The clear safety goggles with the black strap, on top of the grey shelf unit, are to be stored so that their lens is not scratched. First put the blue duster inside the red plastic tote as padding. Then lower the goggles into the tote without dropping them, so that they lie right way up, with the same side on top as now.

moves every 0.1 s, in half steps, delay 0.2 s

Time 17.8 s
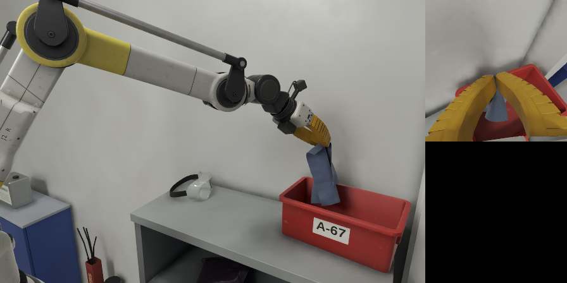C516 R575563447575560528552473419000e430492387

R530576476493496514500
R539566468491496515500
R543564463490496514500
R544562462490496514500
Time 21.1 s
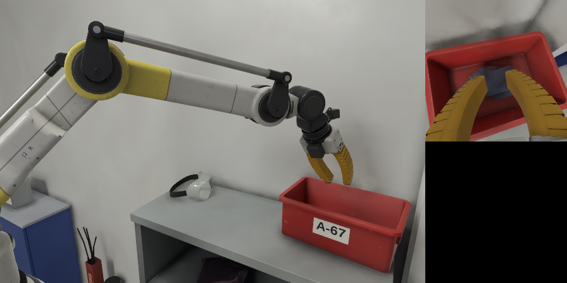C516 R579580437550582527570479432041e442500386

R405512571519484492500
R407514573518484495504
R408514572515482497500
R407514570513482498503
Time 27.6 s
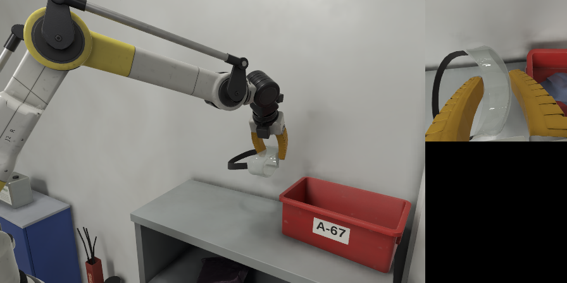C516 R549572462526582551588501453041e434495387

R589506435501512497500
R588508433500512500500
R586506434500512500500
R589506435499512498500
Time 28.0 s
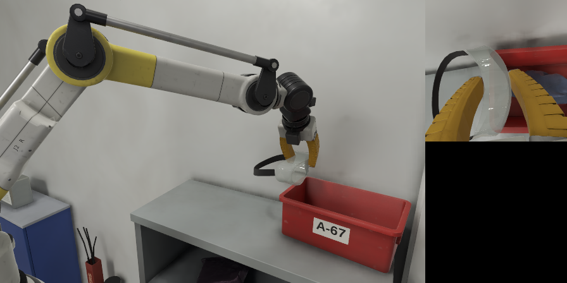C516 R568573448530582549585501447041e445503385

R587508436499512498500
R579508441501512497500
R565506453501510497500
R545502466
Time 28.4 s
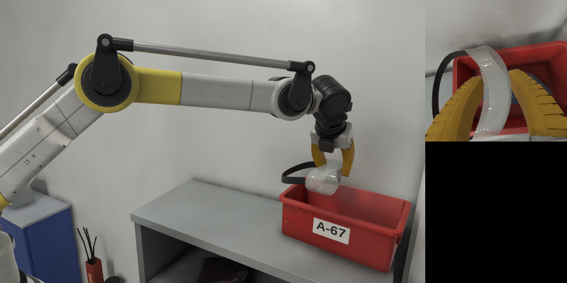C516 R586575434533583545580501440041e457515382

R522500483
R507500496
R500500500500502500500
hold
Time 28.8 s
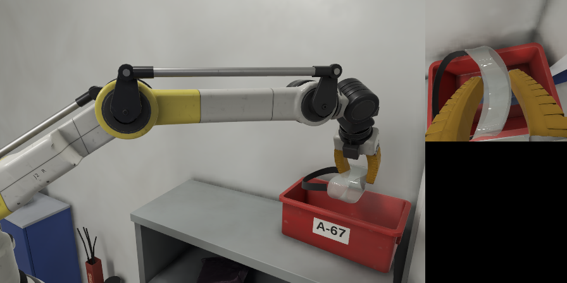C516 R594576428536582544578500437041e461521380

hold
R501520502500496500500
R502540503502492499500
R504558502
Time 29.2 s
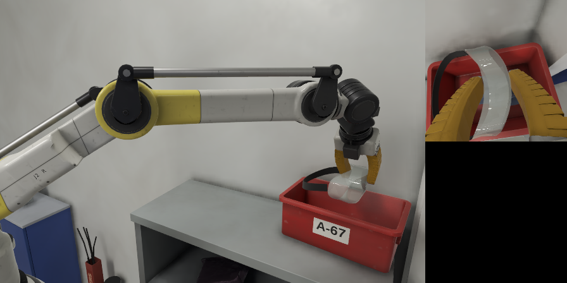C516 R594576428536582544578500437041e461522380

R502566499
R499568498
R500566500
R500566500498498501500
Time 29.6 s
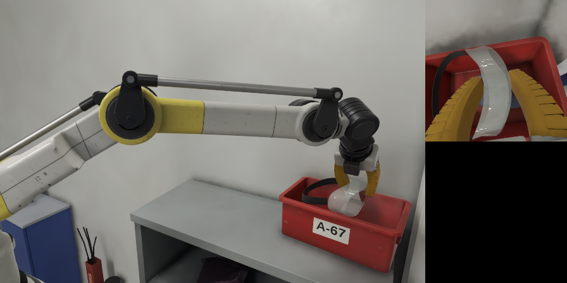C516 R594589429535581546580500439041e463524380

R500566500
R500552500
R500538500
R500528500
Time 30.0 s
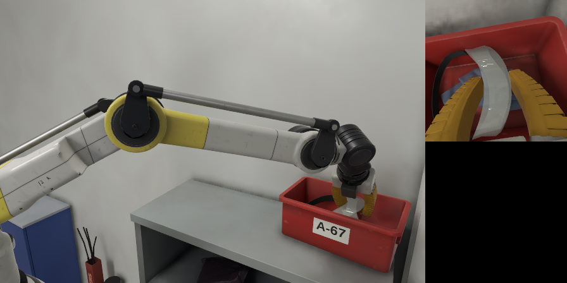C516 R595604429535582546580500440041e465529381

R500522500
R499512498
hold
hold
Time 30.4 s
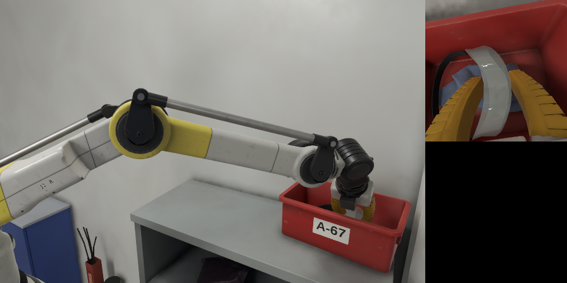C516 R595608429534582546580500440041e466531381

R500502500
hold
hold
hold
R501502502500500500517
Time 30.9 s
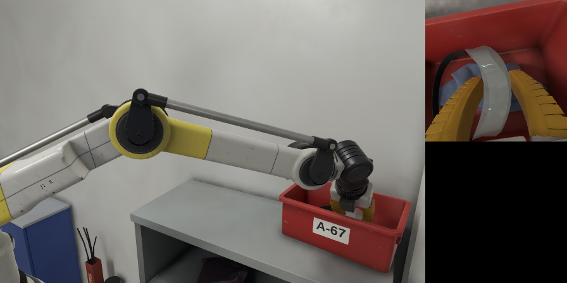C516 R594608429535582546580500440041e466530381

hold
hold
R500500500
hold
hold
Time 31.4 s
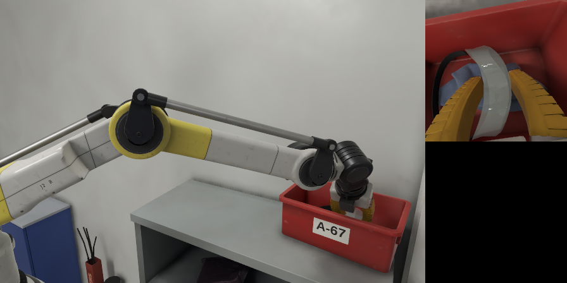C516 R594609429535581546580500440048e466530381

hold
R500480500
R500452500
R497424495
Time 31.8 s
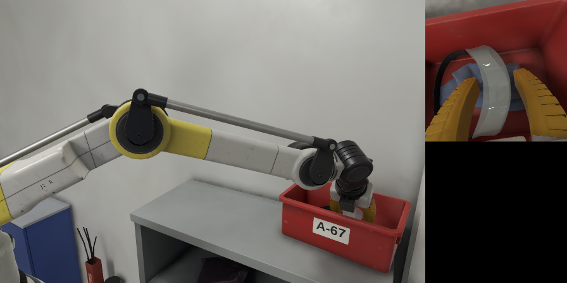C516 R594608429535582546580500440058e465530381

R493406493500500500517
R478400488505500497500
R460402486512500490540
R442406481521500484540
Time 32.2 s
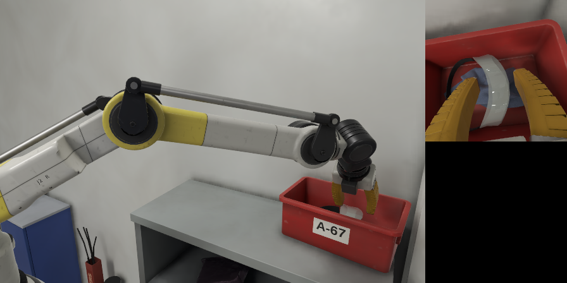C516 R593592428534582546580500440058e461521379

R432414480524500482540
R440432484523500485540
R455450489518500488500
R474472493510500493500
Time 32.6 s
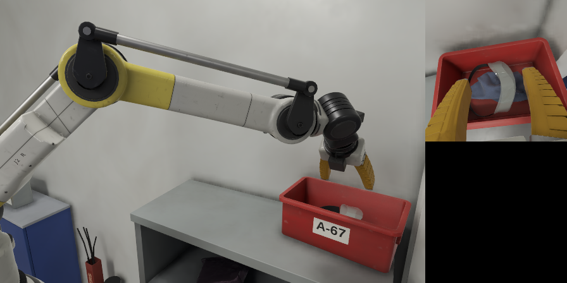C516 R581573424543570556580499440098e445500374

R491490497
hold
hold
hold
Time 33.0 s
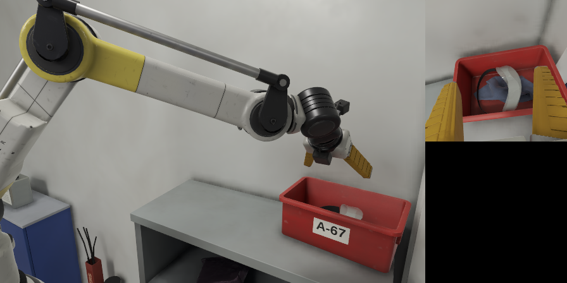C516 R576567423546565561580500439111e440497372

hold
hold
hold
hold
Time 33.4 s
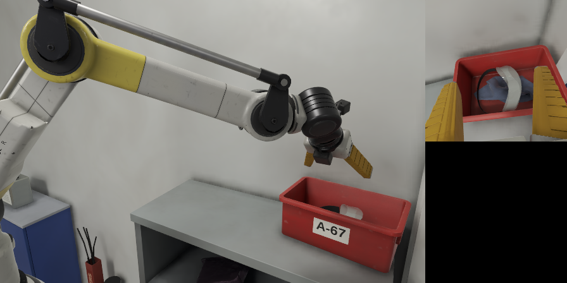C516 R577567423546565561580500440111e441497372

hold
hold
hold
hold
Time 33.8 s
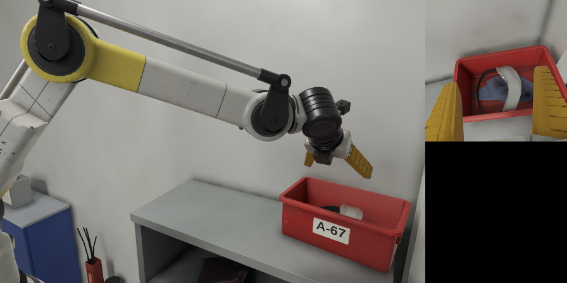C516 R577567423546565561580500440111e441497372

done
